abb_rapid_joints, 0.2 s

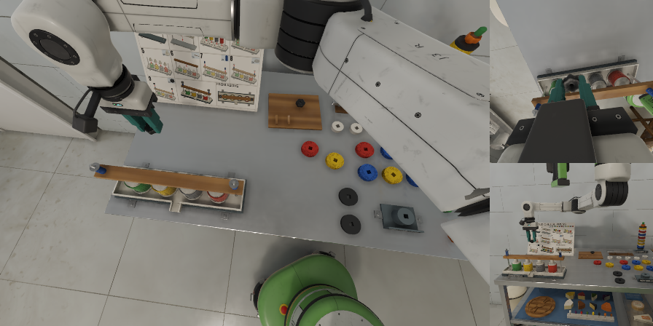R joints 9 79 -84 74 -102 92 -86, 815 285 203, 0 0 -100, -51 -86 0, 30. Torso joints 489. Base. Head -24 69. Camera 493 172 584, 33 -15 -93, -41 -91 0
MoveAbsJ [9.4,79.0,-84.5,74.2,-102.0,92.2,-85.5], vmax, fine, tool0;
g_MoveTo 29.5;
Set_torso [488.8];
Set_base [0.0,0.0,0.0];
Set_head [-24.0,68.7];

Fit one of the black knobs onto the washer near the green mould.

MoveAbsJ [1.3,81.1,-83.5,67.6,-100.6,92.5,-88.8], vmax, fine, tool0;
g_MoveTo 19.6;
Set_base [0.0,-0.1,0.0];
